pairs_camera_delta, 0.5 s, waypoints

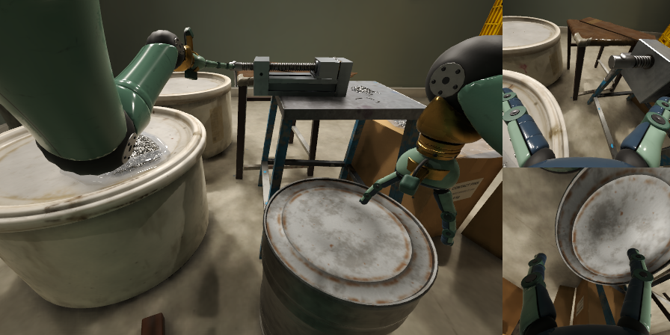R 199 64 295, 0 84 54, -70 -39 60, 83, tips 0 -50 96, 0 49 97. L -112 -254 576, 27 -22 94, 96 9 -26, 83, tips 0 73 79, 0 -72 81. Head 46 33. Camera 668, 0 -84 -54

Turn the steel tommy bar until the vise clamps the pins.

R: position x=+0 y=+0 z=+0 | L: position x=+7 y=+12 z=+49 rotation rx=+0.1 ry=-6.5 rz=-2.5 thumb thumb_x=+0 thumb_y=+0 thumb_z=+0 index index_x=+0 index_y=-1 index_z=-1
